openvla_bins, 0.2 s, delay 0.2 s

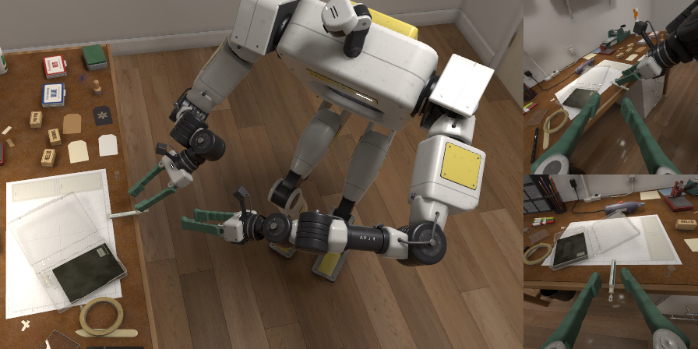R -341 67 1620, -80 58 16, -42 -73 54, 39. L -174 114 1489, -89 -7 46, 46 -29 84, 42. Camera 1386, 9 -63 -77

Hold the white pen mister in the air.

118 139 136 126 129 129 56 128 128 128 128 128 128 87
